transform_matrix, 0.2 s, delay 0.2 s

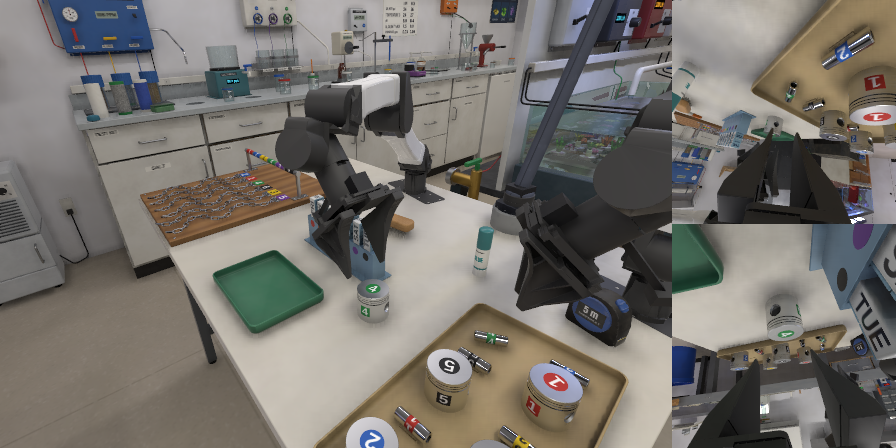R 454 87 93, -13 68 -72, -98 -20 -1, 65. L 310 262 96, 45 -53 -72, 72 70 -6, 27. Camera 676 486 398, -36 -81 -46, -90 43 -5
right matrix: 0.150 -0.980 -0.132 0.454 -0.705 -0.200 0.680 0.087 -0.693 -0.009 -0.721 0.093; gripper: 0.065
left matrix: -0.534 0.715 0.450 0.310 0.488 0.696 -0.526 0.262 -0.690 -0.061 -0.721 0.096; gripper: 0.027

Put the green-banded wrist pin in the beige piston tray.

right matrix: 0.148 -0.982 -0.118 0.457 -0.705 -0.188 0.684 0.082 -0.694 -0.018 -0.720 0.101
